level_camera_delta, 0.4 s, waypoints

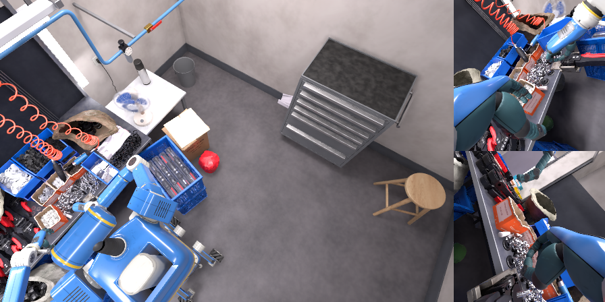R -902 1482 309, -36 88 32, -92 -38 0, 0, tips 18 40 106, 20 53 107, 6 44 65. L -981 1406 111, 0 100 0, 41 0 -91, 63, tips 15 -8 124, 21 -86 125, 4 -85 126. Base. Camera 1559, -1 91 42, 100 1 0

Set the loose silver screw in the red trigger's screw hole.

R525484506524469517500t500502499i500498499m500500501 L500501502500500500499t500500500i500500500m500499500 B500500500
